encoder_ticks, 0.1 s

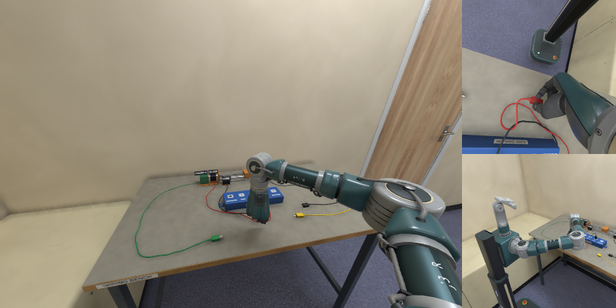R joints 100 53 -98 91 -78 95 62, 541 -275 75, 43 -23 -87, -80 35 -48, 0, tips 14 38 124, 16 60 125, 6 45 62, -10 42 56, -22 41 51. Torso joints 615. Base. Head -17 23. Camera 142 -31 523, 88 -27 -39, -29 -96 0
3181,2654,930,3078,1156,3126,2751,0,14,38,124,16,60,125,6,45,62,-10,42,56,-22,41,51,615,0,0,2048,1855,2306

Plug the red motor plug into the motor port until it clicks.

3156,2647,951,2993,1238,3123,2812,1,21,70,108,22,27,108,6,45,63,-11,43,56,-21,41,51,615,0,0,2048,1856,2304
